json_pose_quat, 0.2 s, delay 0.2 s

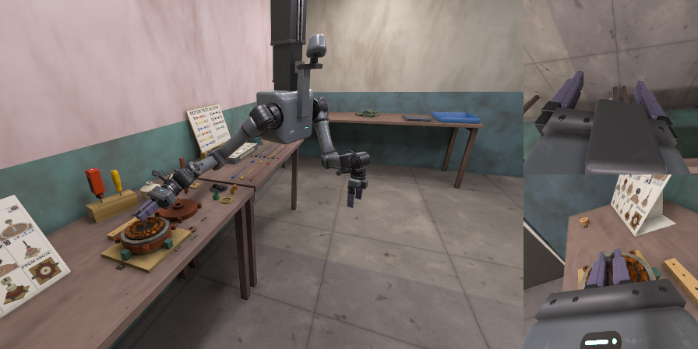R 61 -881 932, 17 -93 -32, -98 -18 0, 14. L 462 -43 796, 0 0 -100, 7 -100 0, 94. Base. Camera 884 -1095 1374, -66 65 -38, 71 70 -3
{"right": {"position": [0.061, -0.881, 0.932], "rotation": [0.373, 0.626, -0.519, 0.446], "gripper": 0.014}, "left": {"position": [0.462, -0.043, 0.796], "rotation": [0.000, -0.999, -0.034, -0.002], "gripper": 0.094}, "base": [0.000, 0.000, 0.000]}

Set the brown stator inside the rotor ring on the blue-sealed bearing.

{"right": {"position": [0.061, -0.881, 0.928], "rotation": [0.374, 0.625, -0.519, 0.447], "gripper": 0.000}, "left": {"position": [0.462, -0.044, 0.796]}}
